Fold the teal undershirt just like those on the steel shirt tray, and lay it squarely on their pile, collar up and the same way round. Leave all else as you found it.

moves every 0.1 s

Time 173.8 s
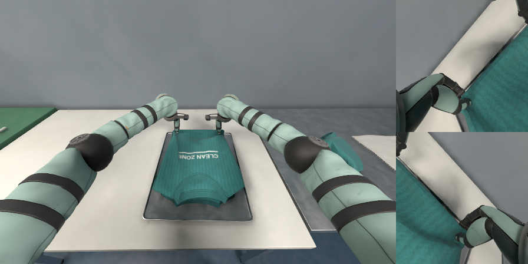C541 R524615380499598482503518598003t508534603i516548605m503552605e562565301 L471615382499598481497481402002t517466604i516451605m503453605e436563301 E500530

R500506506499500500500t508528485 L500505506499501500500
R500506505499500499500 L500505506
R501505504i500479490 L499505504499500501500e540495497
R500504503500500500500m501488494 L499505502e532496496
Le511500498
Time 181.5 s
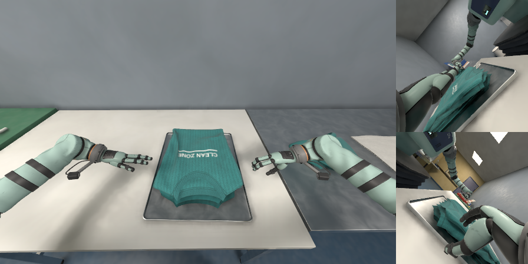C541 R558610321453588500412453500054t521509606i518576605m503575606e621582255 L438610322547588500412547500025t548413563i522380581m504371586e374582256 E500530

Rt541554474i504540481m500541491
Rt517561462i503533480m500541484 Li500500501
Rt492550467m500530482
Rt484529480i501507492
Rt488511494m500507493
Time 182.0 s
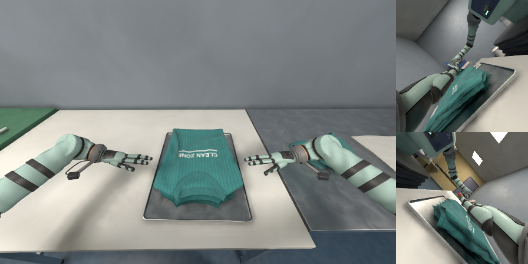C541 R558610321453588500412453500026t554583564i522619583m503626589e621582255 L438610322547588500412547500025t547413563i522380582m504371586e374582256 E500530

Rt493503500
R501500499500500499500t498501501 L500500499i500500499
R502503499500500498500t498500500 L498503499500501501500
R504506500500500498500 L496507499500501502500
R505509500500499497500t497502499 L495510500500500503500
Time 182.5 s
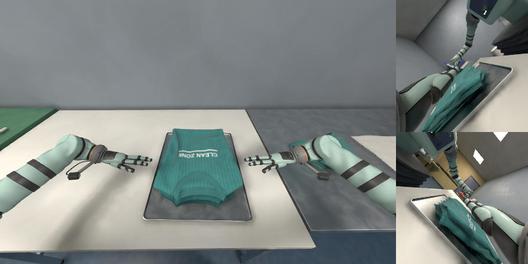C541 R559612322454589500411454501026t548586563i522620581m503629585e621582255 L438613322545589500411545501024t547413563i522380581m504371586e375582256 E500530

R506512500500499495500t499501499 L494512500500500504500
R507514500500500494500 L493514500500500505500i500500501
R506516500500500494500t499500500 L493517500500500506500
R504517499500500494500t501500500 L495518500500500506500
R503516499500500495500 L498516500500500505500
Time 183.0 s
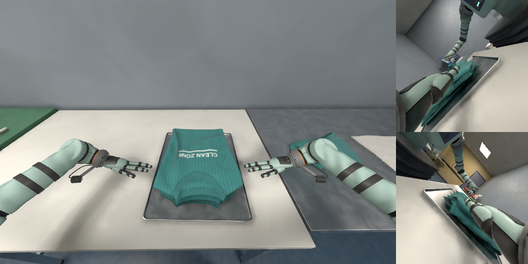C541 R562621322464593500407464500025t546587563i522620581m503629585e620583256 L434622322537593499407537500025t547413563i522380582m504371586e376584256 E500530

R501514499500500497500 L500515499
R499512499 L501512499i500500499
R497509499 L502508499
R497504499 L503504499
hold
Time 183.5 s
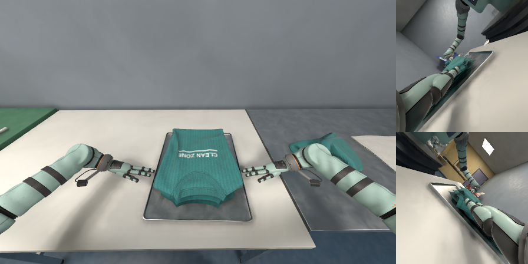C541 R562628322466594499406466500025t547587563i522620581m503629585e619586256 L435629322535594499406535501025t547413563i522380581m504371586e377587257 E500530

hold
hold
R499500499 L501499499i500500501
R499501499
R498502499 L502500499
R497503499 L504500499
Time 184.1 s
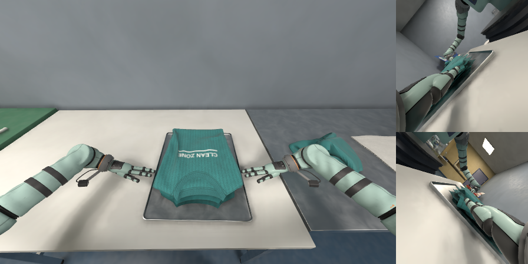C541 R561629322466594499406466500025t547587563i522620581m503629585e618587256 L435629322535594499406535501025t547413563i522380582m504371586e377587257 E500530

R495503499 L505500499
R494502499 L506500499i500500499
R494500499 L507499499
R493499499 L508499499
R492498499 L508499499
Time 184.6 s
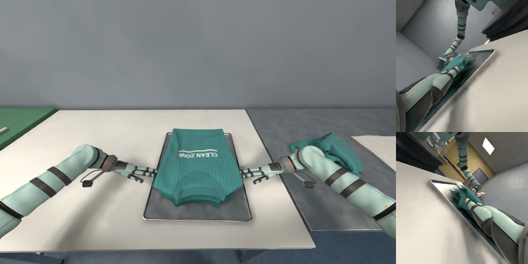C541 R558631322466594499406466500025t547587563i522620581m503629585e617589257 L439630322535594499406535500025t547413563i522380581m504371586e378588258 E500530

R492497499 L507498499
R493497499 L507497499
R493498498 L508498499i500500501
R493498498 L508498499
R492498499 L507498499
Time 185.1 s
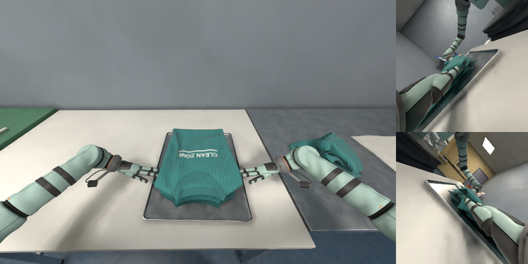C541 R554630322466594499406466500025t547587563i522620581m503629585e616589257 L443629322535594499406535500025t547413563i522379581m504371586e379589258 E500530

R492498499 L507498499
R493498499 L508498499
R492498499 L508499499
R492498499 L508499499
R493498499m501500500 L507498499
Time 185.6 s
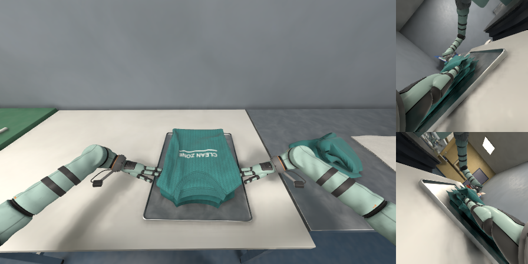C541 R549630322466594499406466500025t547587563i522620581m503629585e615590259 L447629323535594499406535500025t547413563i522380582m504371586e381590260 E500530

R494498499 L505498499
R496498499 L504499498
R497498499 L504499498
hold
hold
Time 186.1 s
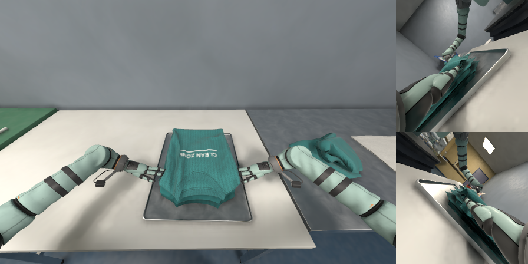C541 R547630322466594499406466500025t547587563i522620581m504629586e615591259 L449629322535594499406535500025t547413563i522380582m504371586e381590260 E500530

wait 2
R499499499
R497499499
R496498499 L501498499
R495498499
R493498499 L501499499
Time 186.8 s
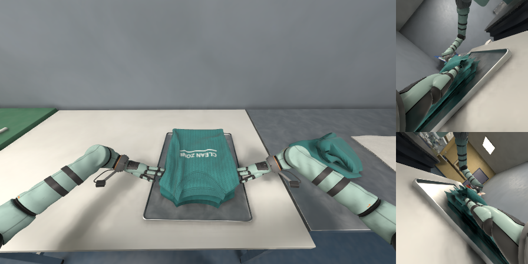C541 R545630322466594499406466500025t547587563i522620581m504629586e614591260 L450629322535594499406535500025t547413563i522380582m504371586e381590260 E500530

R493498499m500499500 L502498498
R493498498 L502498497
R493497498 L501497497
R495496497 L501497496
R497496496m499501500 L501497496
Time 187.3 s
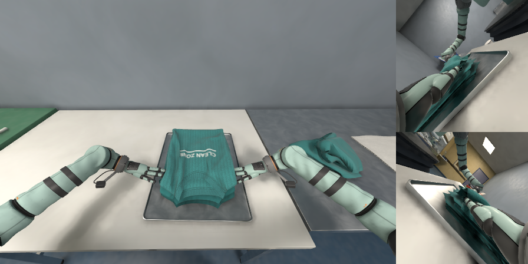C541 R542629321466594499406466500024t547587563i522620581m504628586e613591260 L450628321535594499406535500025t547413563i522380582m503371586e381590260 E500530

R498497496 L501497496
R499497497 L501497497
L500498498
Rm501500500
hold
Lm501500500
R500498498
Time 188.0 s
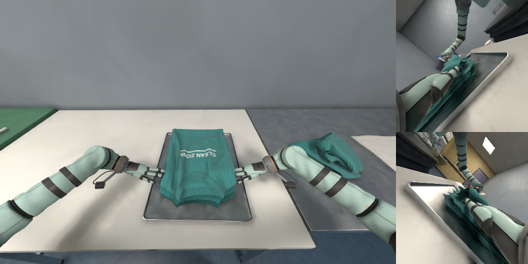C541 R541628320466594499406466500024t547587563i522620581m503629586e614591260 L451628320535594499406535500025t547413563i522380582m504371586e380590259 E500530

hold
R500499498 L500498497
R500499496 L500498496
R501498494 L500498495
R501498493 L500498493
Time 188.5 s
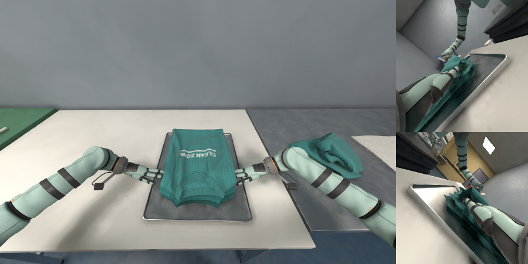C541 R542628319466594499406466500024t547587563i522620581m503629586e614591259 L450628319535594499406535500025t547413563i522380582m504371585e380590258 E500530

R501498492 L499499492
R501498492 L499499491
R501499492 L500498491
R501499491 L499498492e496496497
R501498491e505496496 L499499491
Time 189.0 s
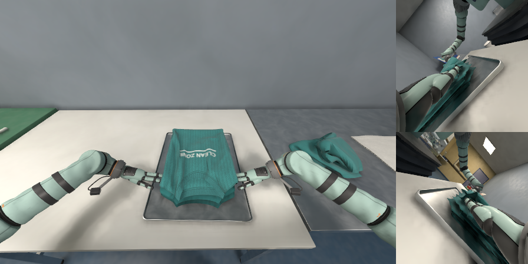C541 R542628314466594500406466500024t547587563i522620581m503629586e616591256 L450628315535594500406535500025t547413563i522380582m504371585e377589255 E500530

R501498491 L500499491
R501498491 L499498491
R501499492 L499498492m500500501
R501498493 L500499492
R501498493 L500499493
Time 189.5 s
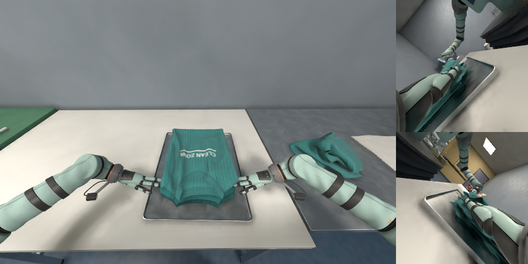C541 R543628311466594500406466500025t547587563i522620581m503629586e619589253 L450627311535594499406535500025t547413563i522380582m503370585e375588252 E500530

R501499494 L499499495m501500500
R500499496 L499499496
L500499497
hold
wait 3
R500498498
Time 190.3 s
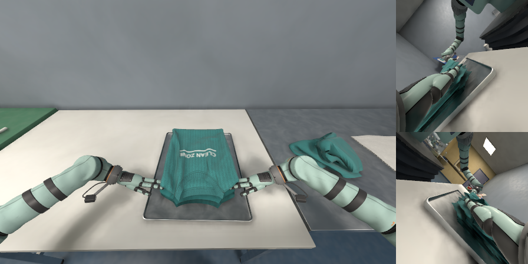C541 R543628309466594499406466500025t547587563i522620581m503629586e620589252 L449627309535594499406535500025t547413563i522380582m504370585e375588251 E500530

R501498497 L500498497m500500499
R501499495 L500498494
R502499492 L499499492
R503499490 L498499491
R504498489 L498499489m501499498
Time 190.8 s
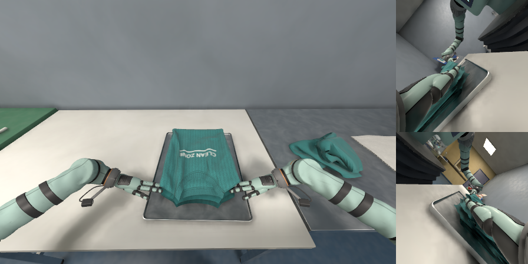C541 R544628306466594500406466500025t547587563i522620581m504629586e621588249 L449627306535594499406535500024t547413563i522380582m504372587e374587248 E500530

R505498488 L497498488m501499497
R505498488 L496499488m500499498
R506499489 L496499488
R507499489 L495498489
R509498490 L494498490
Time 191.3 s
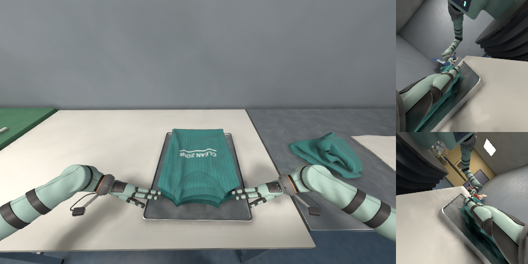C541 R548628300466594500406466500025t547587563i522620581m504629586e624586244 L446627300535594500406535500024t547413563i522380582m504373589e371585243 E500530

R510498491 L493498491
R509497492 L492497492
R510497493 L492496493
R511496494 L492496495
R511494495 L491494496
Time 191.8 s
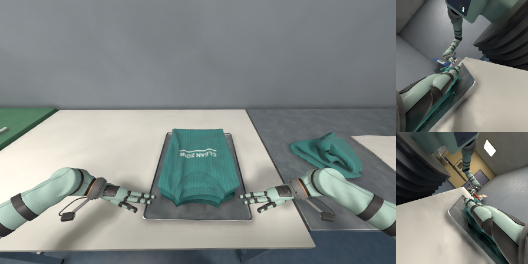C541 R553626297466594500406466500025t547587563i522620581m504629586e627582239 L442626297535594499406535500024t547413563i522380582m504373589e368582239 E500530

R510493496 L491493497
R509491497 L492491497
R509490497 L492490497
R508490498 L493489498
R508490498 L493489499
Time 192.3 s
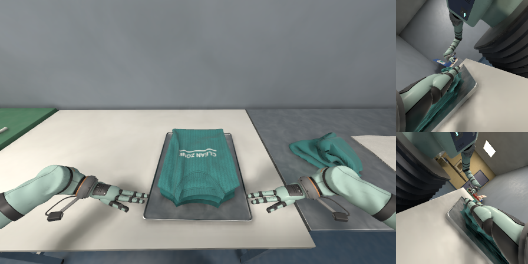C541 R558622296466594500406466500025t547587563i522620581m504629586e629577236 L437621296535594499406535500024t547413563i522380582m504373589e366577236 E500530

R507489499 L494489500
R506488500 L494488501
R505487502 L494488501
R505488503 L495488502
R504488503 L496488504
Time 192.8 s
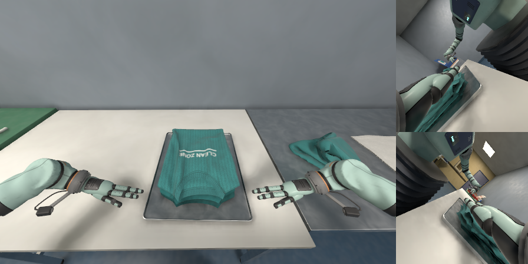C541 R562616297466594499406466500025t547587563i522620581m504629586e630573235 L434615297535594499406535500024t547413563i522380582m504373589e365573236 E500530

R504488504 L497488504
R503489504 L497489504
R502491503 L498490503
R501492502 L498492502
R501494501 L499494501
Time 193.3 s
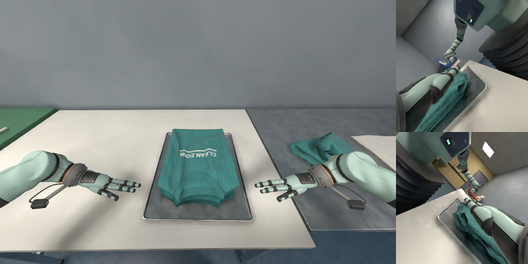C541 R563611299466594499406466500025t547587563i522620581m504629586e631570237 L433611299535594499406535501024t547413563i522380582m504373589e365570237 E500530

R501496500
L500498500
hold
hold
R500495498501503500500 L499495498500497500500
